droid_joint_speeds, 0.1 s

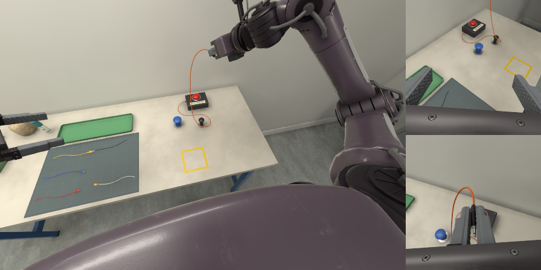R joints 62 54 -32 113 -77 -25 -74, 595 -192 369, 75 30 -59, 38 -93 1, 7. L joints 19 126 -43 121 10 44 -92, 443 307 321, 46 -73 -50, -85 -53 0, 110. Torso joints 741. Camera 121 -19 638, 51 -15 -84, -27 -96 0

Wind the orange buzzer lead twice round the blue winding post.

[1.12, 0.03, -0.69, -0.30, -0.28, 0.18, 0.51, 1.00, -0.02, -0.01, -0.01, 0.00, 0.00, -0.01, -0.02, 0.00, 0.009]
